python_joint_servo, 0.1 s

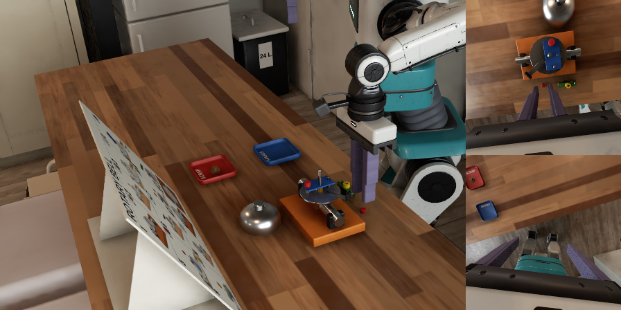R joints 132 10 -86 93 -47 97 -92, 304 20 1166, 0 0 -100, 0 -100 0, 128. L joints 50 133 -63 116 -68 74 11, 184 568 967, 0 0 -100, 43 -90 0, 25. Torso joints 338. Base. Camera 310 1528 1616, 11 -86 -50, -99 -7 -9
right.servo_j([2.311, 0.175, -1.504, 1.625, -0.824, 1.701, -1.614])
right.gripper.move(0.128)
left.servo_j([0.865, 2.321, -1.106, 2.021, -1.185, 1.296, 0.200])
left.gripper.move(0.025)
torso.move(0.338)
base.move(0.000, 0.000, 0.000)

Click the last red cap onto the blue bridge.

right.servo_j([2.312, 0.175, -1.504, 1.627, -0.824, 1.701, -1.613])
left.servo_j([0.862, 2.310, -1.153, 2.036, -1.214, 1.248, 0.209])
